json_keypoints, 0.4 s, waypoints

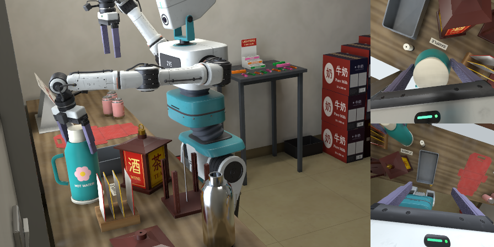R 357 -106 484, 0 0 -100, 0 -100 0, 128. L 599 159 202, -19 -11 -98, -46 89 -1, 115. Base. Camera 947 1778 783, -41 -86 -31, -89 45 -7
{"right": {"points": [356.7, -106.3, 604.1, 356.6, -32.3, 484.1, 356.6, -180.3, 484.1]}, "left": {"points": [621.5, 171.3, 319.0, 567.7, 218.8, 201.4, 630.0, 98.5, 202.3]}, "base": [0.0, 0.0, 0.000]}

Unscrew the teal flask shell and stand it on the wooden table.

{"right": {"points": [357.0, -106.9, 603.9, 357.0, -32.8, 483.9, 356.9, -180.8, 483.9]}, "left": {"points": [621.4, 171.7, 317.6, 565.5, 209.6, 200.2, 634.4, 104.6, 200.7]}, "base": [0.0, -0.1, 0.000]}
